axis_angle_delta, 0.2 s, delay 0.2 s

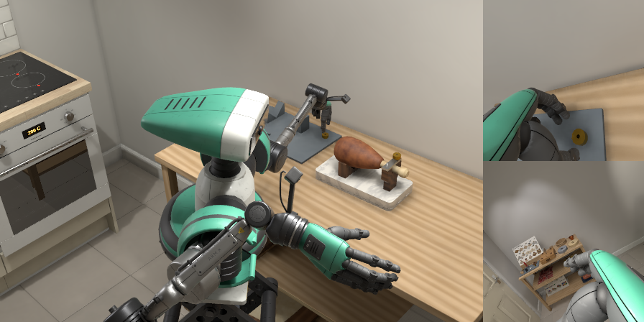R 347 -399 534, 88 28 -38, 34 -94 8, 96, tips 15 -12 123, 21 106 124, 4 106 125, -13 107 122, -28 104 102. L 300 819 66, 0 0 -100, -19 -98 0, 43, tips 15 -18 124, 23 -76 126, 6 -76 126, -10 -40 66, -21 -39 59. Base. Camera 213 -1267 1325, -10 82 -56, 100 7 -6

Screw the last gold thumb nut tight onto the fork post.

right position: 0.0 0.0 0.0
left position: 0.1 0.1 -3.7; gripper: 4.3; thumb: 0.0 0.0 0.0; ring: 0.0 0.0 0.0; little: 0.0 0.0 0.0
base: 0.0 0.0 0.0
